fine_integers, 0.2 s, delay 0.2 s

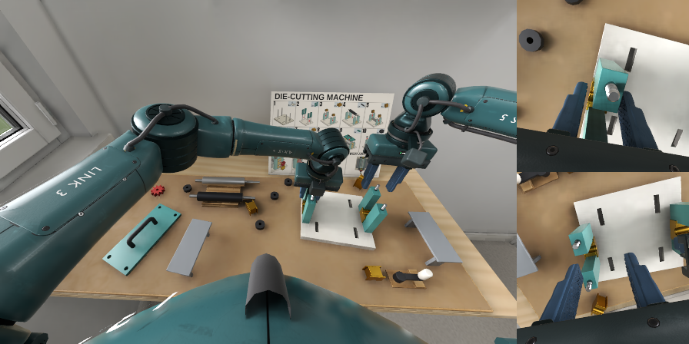R 426 -274 193, -8 1 -100, 13 99 -1, 46. L 469 -136 92, 18 -2 -98, -13 -99 0, 34. Base. Camera 111 3 540, 71 2 -71, 3 -100 0
42593,-27360,19308,-2009,-30503,8,4647,46919,-13632,9225,31135,-2034,2921,3450,0,0,0

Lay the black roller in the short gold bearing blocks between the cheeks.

43081,-24346,18916,-3554,-30407,-72,4647,44867,-9610,16592,31141,-2013,2910,3450,-10,22,0
